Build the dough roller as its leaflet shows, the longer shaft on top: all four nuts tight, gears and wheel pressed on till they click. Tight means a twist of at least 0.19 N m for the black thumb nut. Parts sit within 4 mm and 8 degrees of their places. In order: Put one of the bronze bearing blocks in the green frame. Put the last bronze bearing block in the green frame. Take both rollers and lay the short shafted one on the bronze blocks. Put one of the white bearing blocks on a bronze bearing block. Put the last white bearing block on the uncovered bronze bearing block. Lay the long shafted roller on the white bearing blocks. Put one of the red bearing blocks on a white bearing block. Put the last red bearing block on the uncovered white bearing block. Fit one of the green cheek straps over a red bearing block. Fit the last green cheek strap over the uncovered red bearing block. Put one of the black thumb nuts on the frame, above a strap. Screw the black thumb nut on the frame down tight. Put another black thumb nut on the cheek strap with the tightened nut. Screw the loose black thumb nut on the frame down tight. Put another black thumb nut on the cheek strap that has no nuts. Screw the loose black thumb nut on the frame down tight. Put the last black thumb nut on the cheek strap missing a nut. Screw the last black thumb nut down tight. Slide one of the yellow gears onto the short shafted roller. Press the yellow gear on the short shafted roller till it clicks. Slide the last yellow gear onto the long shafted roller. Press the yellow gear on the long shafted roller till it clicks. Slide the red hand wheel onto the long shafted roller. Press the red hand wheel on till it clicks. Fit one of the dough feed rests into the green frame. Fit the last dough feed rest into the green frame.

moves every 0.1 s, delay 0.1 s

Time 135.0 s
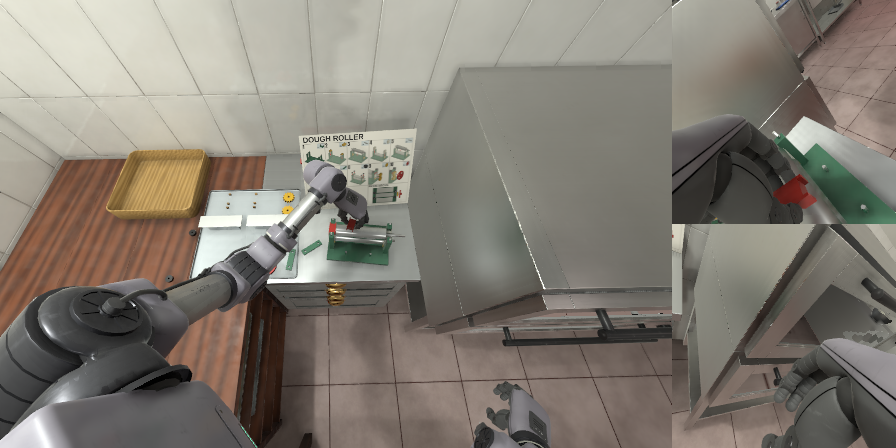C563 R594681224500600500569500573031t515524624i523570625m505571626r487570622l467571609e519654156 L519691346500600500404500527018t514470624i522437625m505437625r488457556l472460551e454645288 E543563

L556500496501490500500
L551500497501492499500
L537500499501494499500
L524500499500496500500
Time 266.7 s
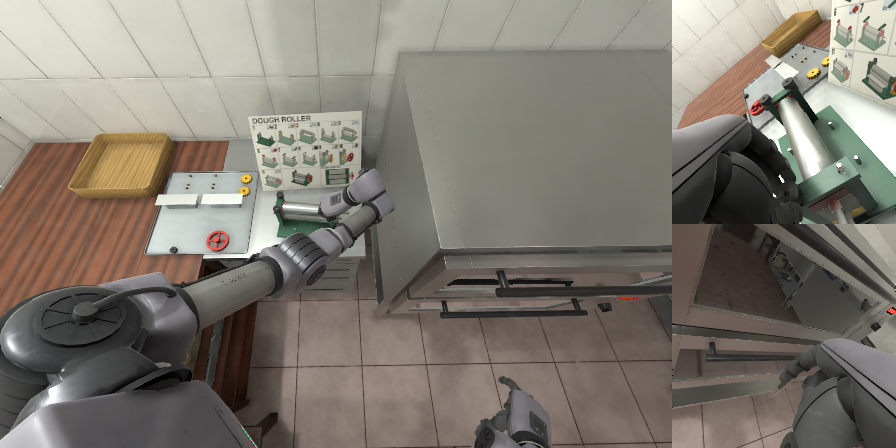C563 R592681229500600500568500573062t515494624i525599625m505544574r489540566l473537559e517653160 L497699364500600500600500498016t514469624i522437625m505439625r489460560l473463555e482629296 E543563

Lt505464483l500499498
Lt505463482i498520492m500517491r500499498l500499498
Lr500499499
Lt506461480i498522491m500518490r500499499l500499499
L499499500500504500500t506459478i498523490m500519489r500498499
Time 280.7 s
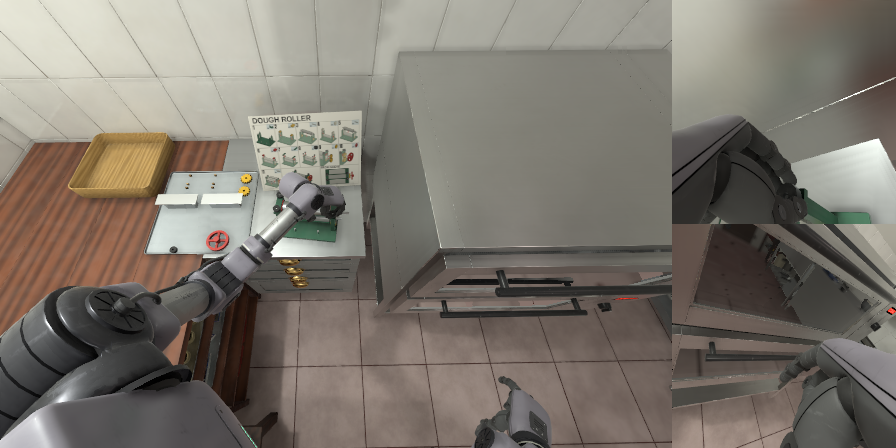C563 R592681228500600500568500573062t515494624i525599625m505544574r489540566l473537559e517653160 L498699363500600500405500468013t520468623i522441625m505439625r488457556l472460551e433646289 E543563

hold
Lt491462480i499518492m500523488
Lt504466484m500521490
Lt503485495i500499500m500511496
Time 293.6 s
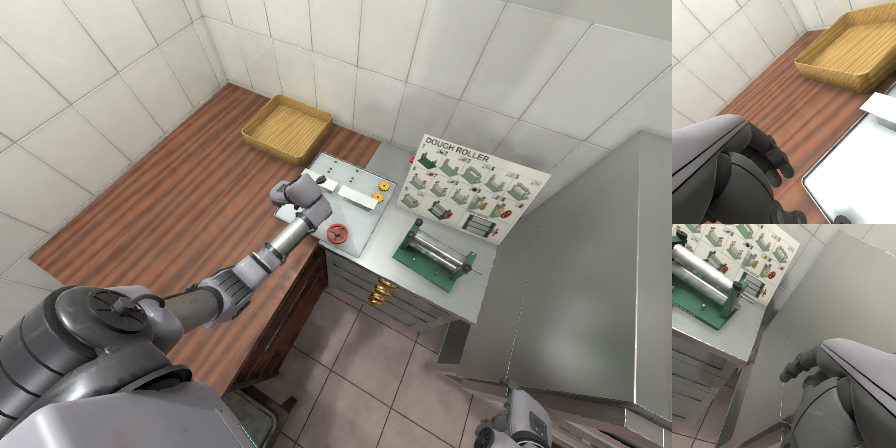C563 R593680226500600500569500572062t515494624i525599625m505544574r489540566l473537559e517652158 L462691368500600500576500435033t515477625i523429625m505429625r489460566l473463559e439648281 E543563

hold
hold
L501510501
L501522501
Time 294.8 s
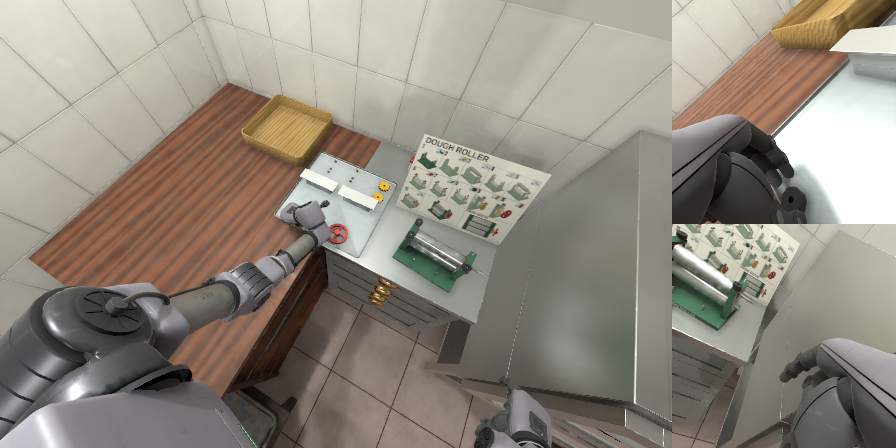C563 R593680226500600500569500573062t515494624i525599625m505544574r489540566l473537559e517652158 L463728369499600500576500435033t515477625i523429625m505429625r489460566l473463559e451646284 E543563

hold
hold
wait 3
L501500500
hold
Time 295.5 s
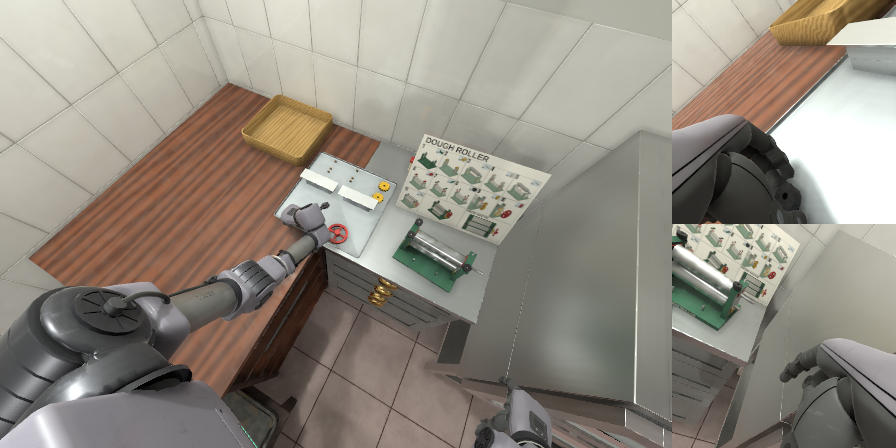C563 R593680226500600500569500573062t515494624i525599625m505544574r489540566l473537559e517652158 L463729369500600500576500435033t515477625i523429625m505429625r489460566l473463559e452645285 E543563

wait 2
Lt500497500i500502500m500502500
Lt500494500i499506500m500505500
hold
Lt500494500i499506500m500505500
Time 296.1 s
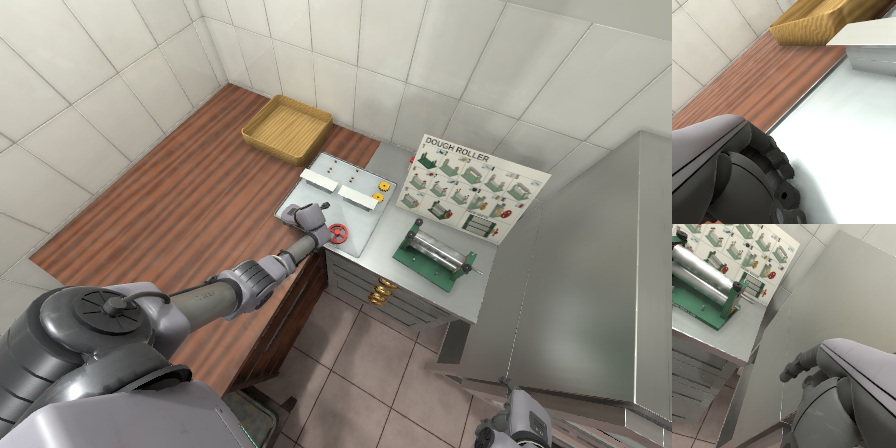C563 R593680226500600500569500573062t515494624i525599625m505544574r489540566l473537559e517652158 L464729369500600500576500435028t515474625i522431626m505431625r489460566l473463559e452645285 E543563

Lt500495500i499506500m500505500
Lt500494500i499506500m500505500
Lt500500499i499506500m500500499
Lt501491497i500503498m500503498r500500499
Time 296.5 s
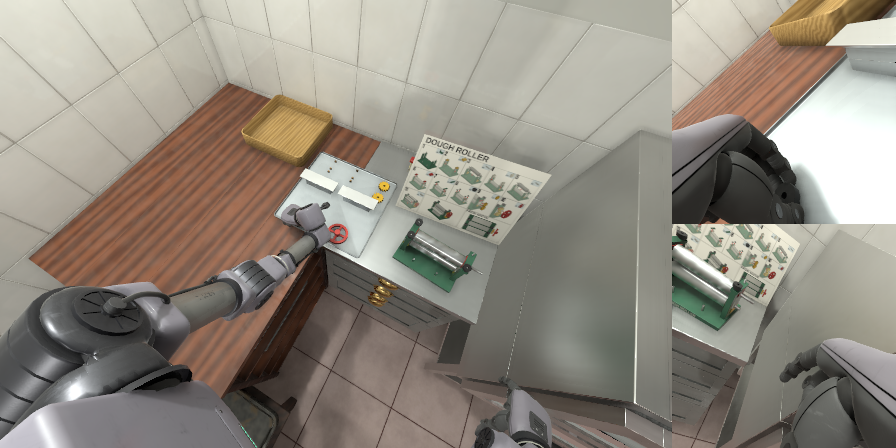C563 R593680226500600500569500573062t515494624i525599625m505544574r489540566l473537559e517652158 L464729369500600500576500434019t515470625i522438626m505436626r489460566l473463559e452645285 E543563

Lt502480493i499508497m500508496r500500497l500500498
Lt503472490i499511496m500512496
Lt502478493i499510497m500510497r500500497l500500497
Lt502480493m500511496r500500497
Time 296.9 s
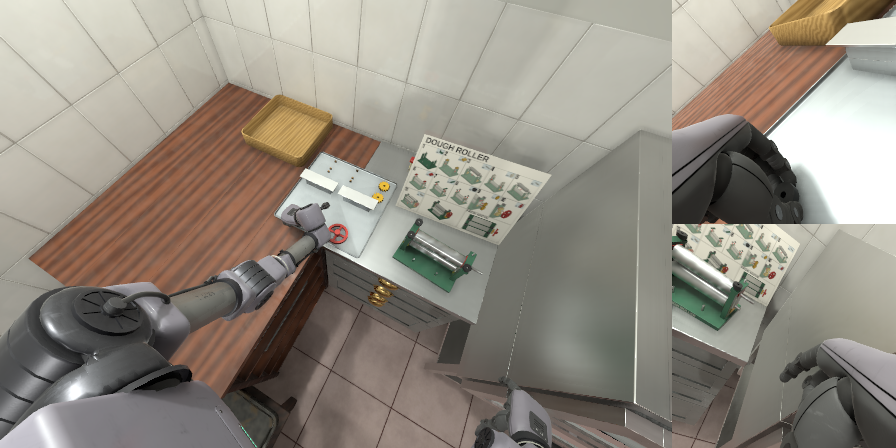C563 R593680226500600500569500573062t515494624i525599625m505544574r489540566l473537559e517652158 L464729369500600500576500435016t515468624i522438626m505436625r489460564l473463558e452645285 E543563

Lt502480493i499511496l500500498
Lt502479493m500512495r500500497l500500498
hold
L501496500t502478492i499511496r500499497l500500498
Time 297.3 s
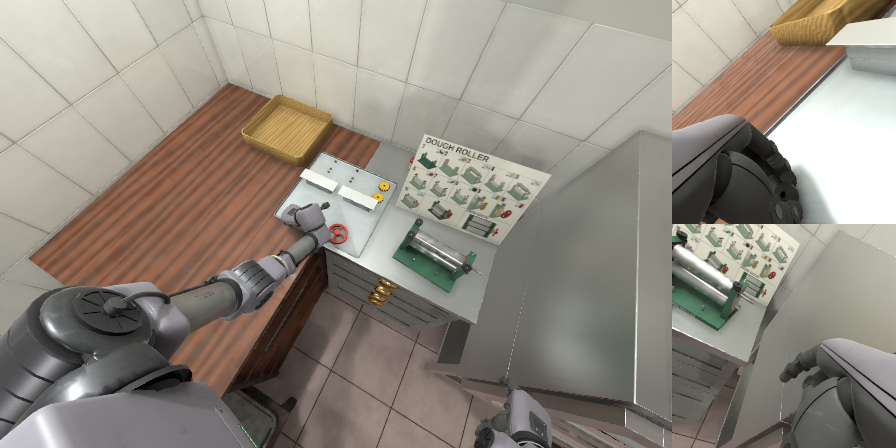C563 R593680226500600500569500573062t515494624i525599625m505544574r489540566l473537559e517652158 L464729369500600500576500435016t515468624i522439626m505436625r489460561l473463555e452645285 E543563

L503490500500499500500t502477492r500499497l500499498
L510481499500496500500t503476491i499511496m500512495l500499498
L519473497500494500500r500499498l500499498
L530466496500491500500t503474490i499512495m500513494
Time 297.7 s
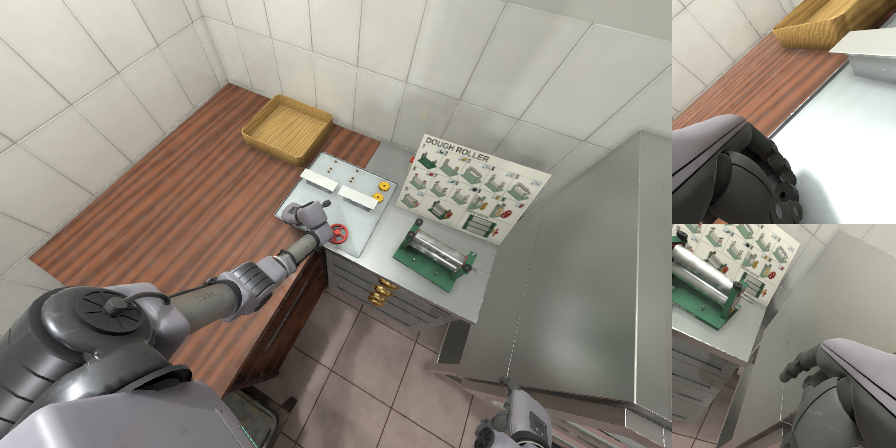C563 R593680226500600500569500573062t515494624i525599625m505544574r489540566l473537559e517652158 L465725369500600500577500437016t515468624i522439625m505436625r488459557l473462553e452646284 E543563

L536461495500489500500t503472489i499514495m500515494r500499499l500499499
L540459496500487500500r500499499
L540459496499487500500l500499499
L540459496499488500500r500499500l500499499
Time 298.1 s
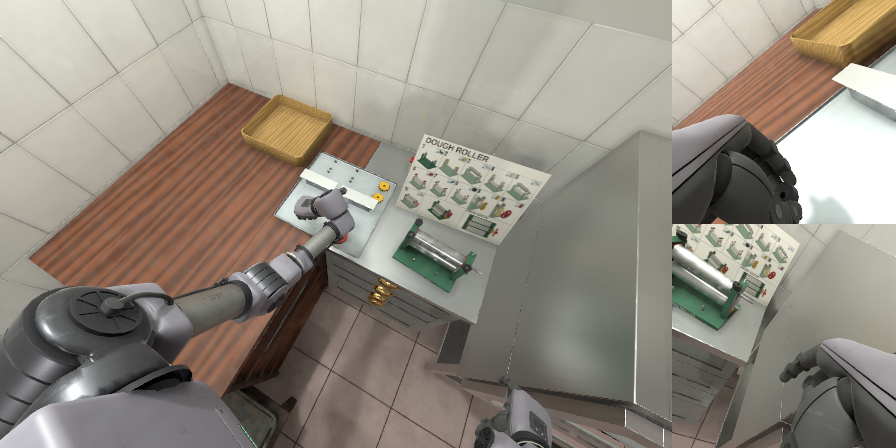C563 R593680226500600500569500573062t515494624i525599625m505544574r489540566l473537559e517652158 L480709367500600501586500449016t515468624i522439625m505436625r488458556l472461552e461644284 E543563

L536464495500489500500
L526474496500491500500
L518482498499494500500
L508491499
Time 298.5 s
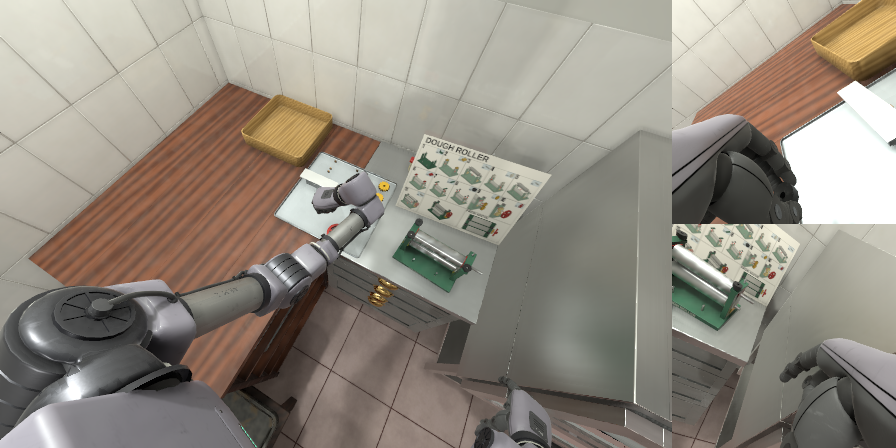C563 R593680226500600500569500573062t515494624i525599625m505544574r489540566l473537559e517652158 L495694365500600501593500464016t514468624i522439625m505436625r488457556l472460551e474638287 E543563

L503497500
hold
hold
B500499499
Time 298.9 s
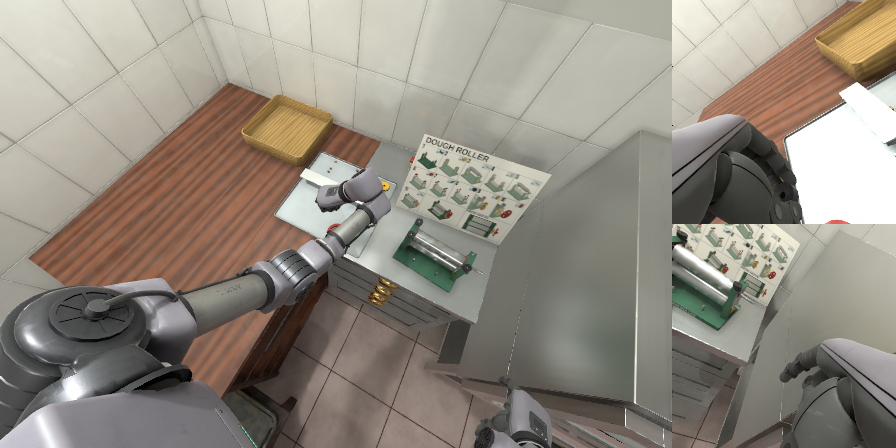C563 R593680226500600500569500573062t515494624i525599625m505544574r489540566l473537559e517652158 L497691365500600500594500466016t514468624i522439625m505436625r488457556l472460551e476636288 E543563

B503497492
Lt505472488i499513495m500515493 B508493479
B514488465
B519482452
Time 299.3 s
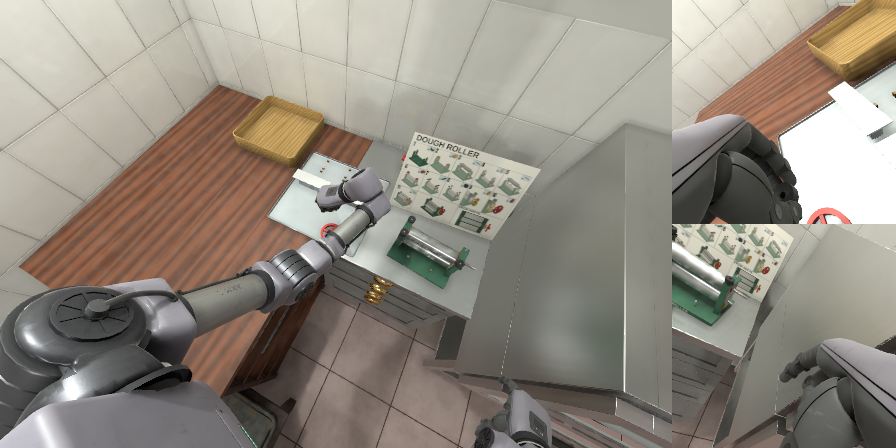C562 R594681229500600500570500572062t515494624i525599625m505544574r489540566l473537559e517653161 L500692368500600500594500465015t515468624i522439625m505436625r488457556l472460551e476637292 E543563

B524478441
B526475433
Lt502473489i499514495 B528473427
B528473427
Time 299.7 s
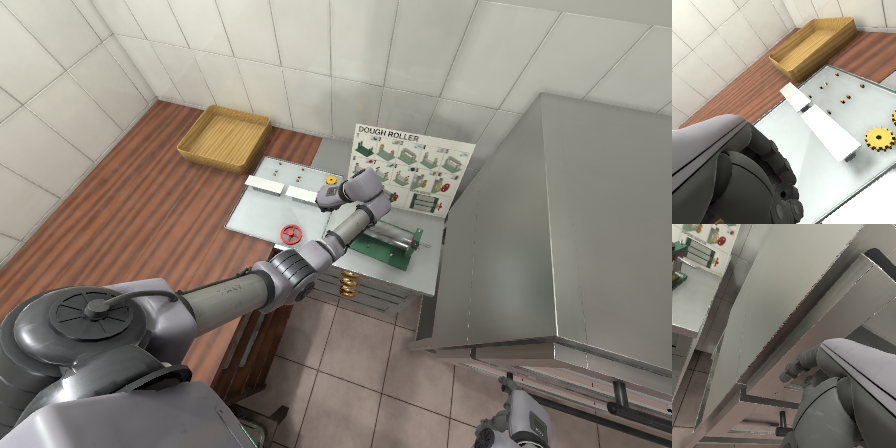C563 R594679224500600500570500571062t515494624i525599625m505544574r489540566l473537559e517651158 L501690365500600500593500464015t516467624i522439625m505436625r488457556l472460551e475635288 E543563

B527474429
B525476434
B522479442
B518483453
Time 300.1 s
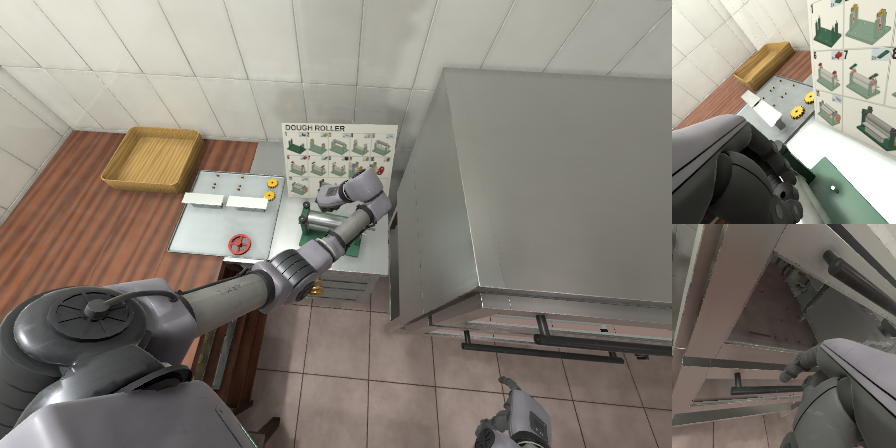C563 R595681225500600500570500572062t515494624i525599625m505544574r489540566l473537559e518653158 L502692365500600499594500465015t516467624i522439625m505436625r488457556l472460551e476637288 E543563

B513487466
B508493480
hold
hold
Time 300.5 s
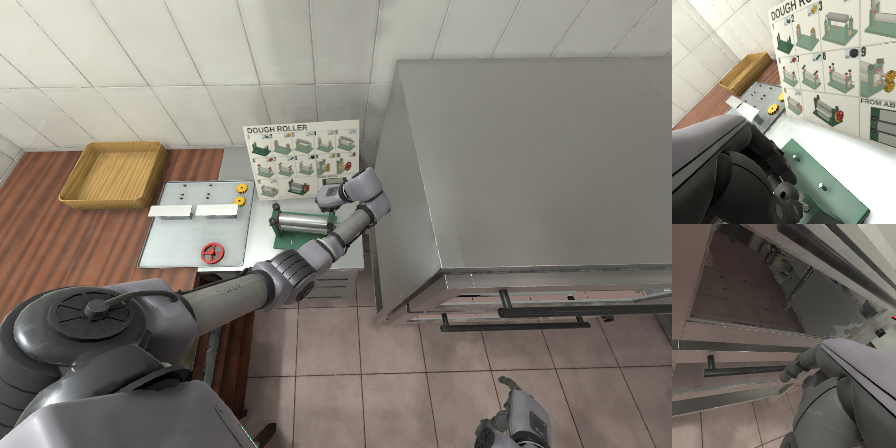C563 R594685227500600500569500573062t515494624i525599625m505544574r489540566l473537559e518658158 L498697365500600500594500466015t516467624i522439625m505436625r488457556l472460551e477641288 E543563

hold
hold
hold
hold
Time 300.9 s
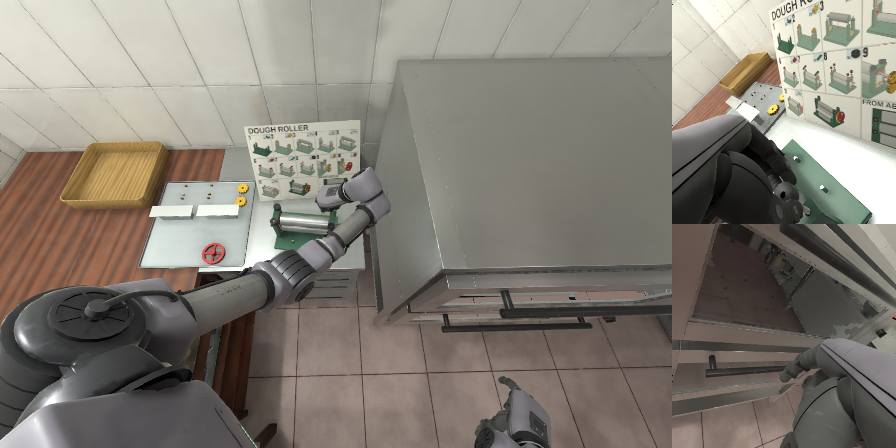C563 R586682228500600500568500574062t515494624i525599625m505544574r489540566l473537559e511654159 L488693366500600500595500467015t516467624i522439625m505436625r488457556l472460551e469638289 E543563

L491500495
L481500490
L466501482
L455500476
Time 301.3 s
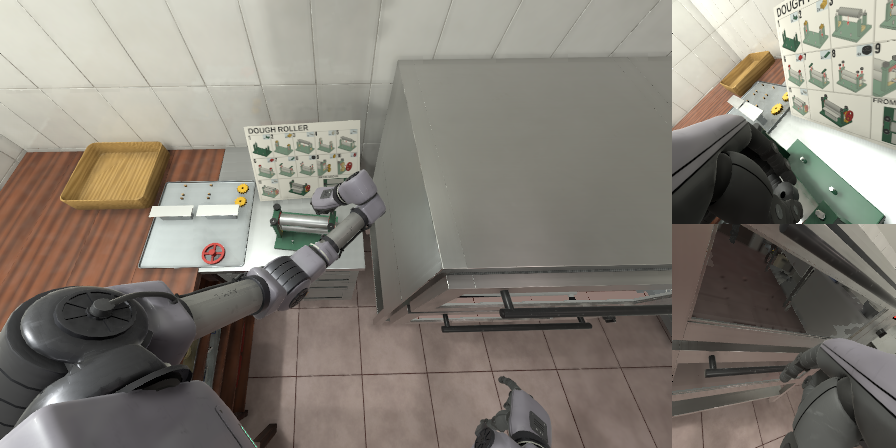C563 R586682228500600500568500574062t515494624i525599625m505544574r489540566l473537559e511654159 L484693364500600500595500467015t516467624i522439625m505436625r488457556l472460551e465641286 E543563

L448501472
L444502471
L447507473
L450515474
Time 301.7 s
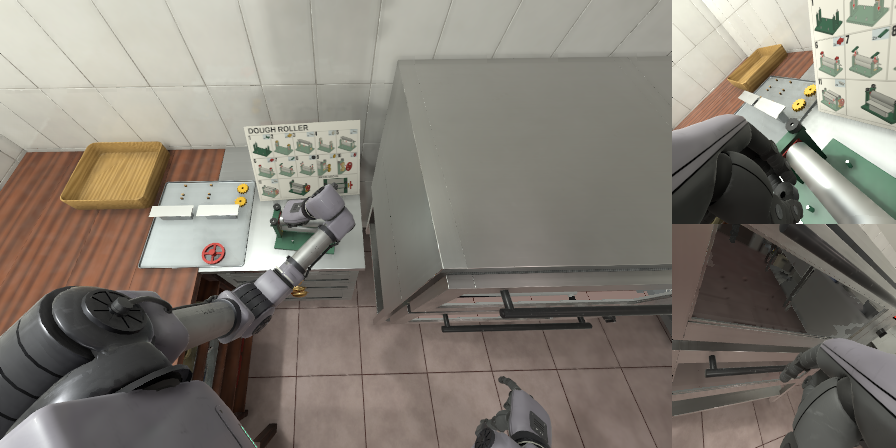C563 R586682228500600500568500574062t515494624i525599625m505544574r489540566l473537559e511654159 L460694351500600500594500467015t516467624i522439625m505436625r488457556l472460551e445652274 E543563

L452526475
L455535476
L460538479
L463537480
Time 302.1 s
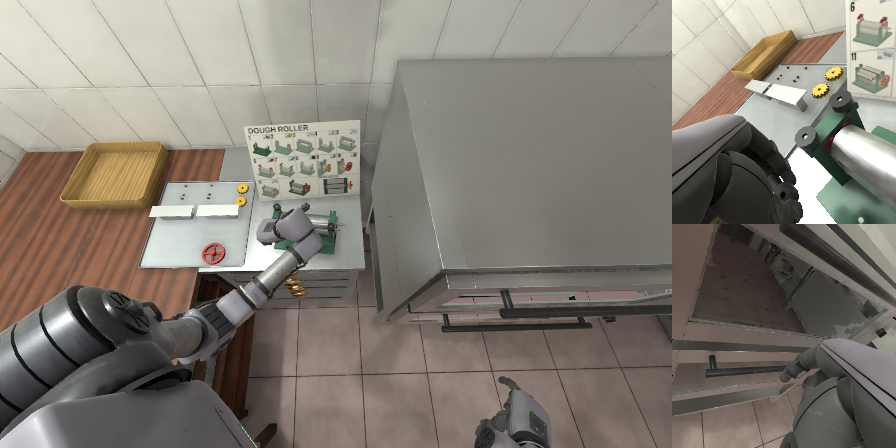C563 R586682228500600500568500574062t515494624i525599625m505544574r489540566l473537559e511654159 L440706340500600500594500467015t516467624i522439625m505436625r488457556l472460551e424654263 E543563

L472528485
L481519490t501473489
L492508496
hold
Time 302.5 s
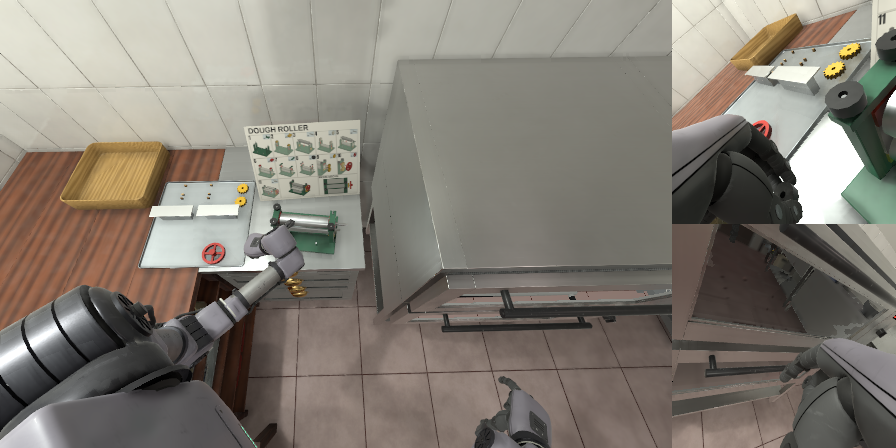C563 R586682228500600500568500574062t515494624i525599625m505544574r489540566l473537559e511654159 L429717334500600500595500467015t515467624i522439625m505436625r488457556l472460551e413653256 E543563

hold
L500506500
L500514500
L501522500t504474490
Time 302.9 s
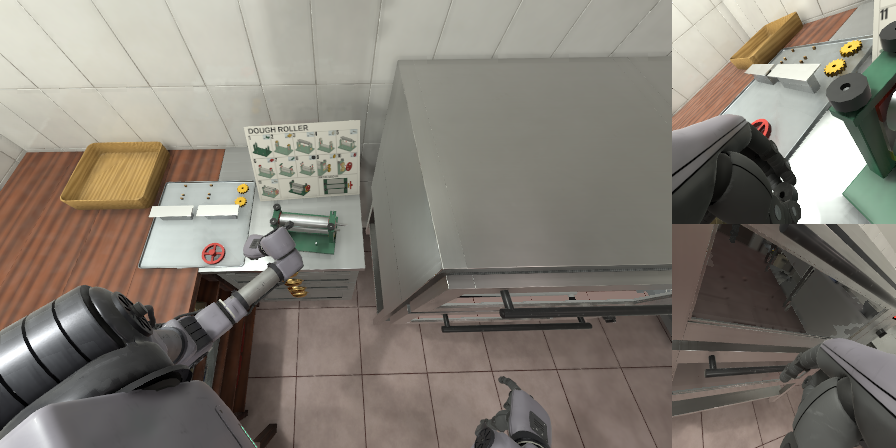C563 R586682228500600500568500574062t515494624i525599625m505544574r489540566l473537559e511654159 L429719334500600500595500467015t514467624i522439625m505435625r488457556l472460551e413653256 E543563

L501527501
L500525500
L500520499
L500513500
